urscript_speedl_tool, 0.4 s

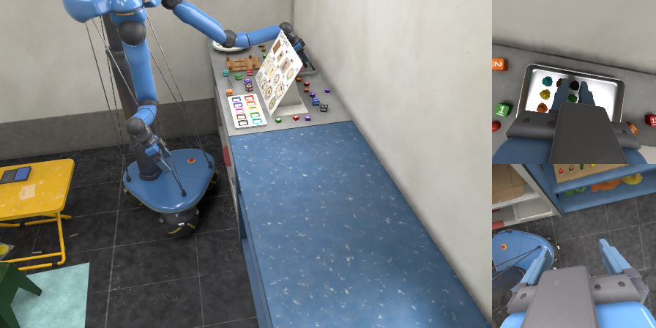R -388 1111 1385, 43 90 6, 14 0 -99, 94. L 299 1051 2229, 53 84 9, 17 0 -99, 23. Base. Camera 1884, -3 63 77, 100 4 0

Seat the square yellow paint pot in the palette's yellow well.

speedl(in_tool([0.000, 0.000, 0.000, 0.00, 0.00, 0.00]), a=5) # right
rq_move(0) # right
speedl(in_tool([-0.146, -0.118, -0.111, 0.03, -0.29, -0.06]), a=5) # left
rq_move(130) # left
set_base([0.000, 0.000, 0.000])
